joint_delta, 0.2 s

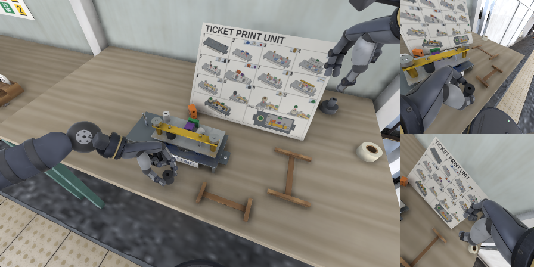R joints 115 69 -86 121 81 -89 56, 486 -296 1135, 0 0 -100, 100 -9 0, 36, tips 15 21 125, 23 72 125, 6 73 125, -10 40 66, -21 39 59. L joints 49 60 -67 117 110 -45 2, 382 79 900, -51 -49 -71, -69 73 -1, 12, tips 15 -27 124, 15 -64 125, 7 -45 62, -10 -43 56, -22 -42 51. Torso joints 667. Base. Head 0 50. Camera 138 -11 1376, 64 1 -77, 0 -100 -1

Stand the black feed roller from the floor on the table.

R500500500500500500500501t500499500m500500500r500500500l500500500 L489498497495496506490488t501487497i502512497m500500500r500500500l500500500 B500500500
